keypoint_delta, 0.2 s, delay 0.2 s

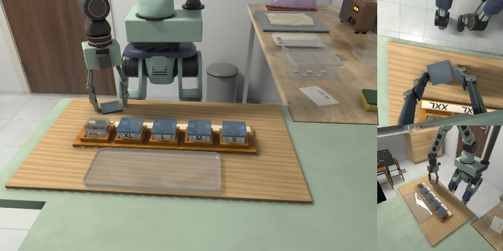R -238 460 808, 0 100 0, 93 0 36, 73. Base. Camera 492, 0 56 83, 100 0 0

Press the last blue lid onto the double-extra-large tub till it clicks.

R500500500524499510476499491 B500500500
